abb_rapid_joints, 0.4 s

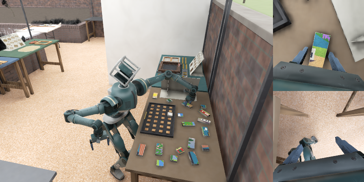R joints 90 122 -79 130 -82 99 -141, 197 -476 918, -1 1 -100, -50 -87 0, 110. L joints -60 125 28 62 119 -81 -21, 449 548 849, -23 5 -97, 23 97 -1, 70. Torso joints 300. Base. Camera 1043 -1102 1983, -53 68 -50, 79 61 -1
T_ROB_R: MoveAbsJ [89.7,121.9,-78.8,130.0,-82.2,98.7,-141.3], vmax, fine, tool0;
T_ROB_R: g_MoveTo 110.0;
T_ROB_L: MoveAbsJ [-60.3,125.2,28.2,61.8,119.4,-81.0,-21.3], vmax, fine, tool0;
T_ROB_L: g_MoveTo 69.8;
Set_torso [300.4];
Set_base [0.0,0.0,0.0];

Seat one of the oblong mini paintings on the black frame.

T_ROB_L: MoveAbsJ [-61.3,125.3,28.3,61.7,119.5,-80.1,-21.3], vmax, fine, tool0;
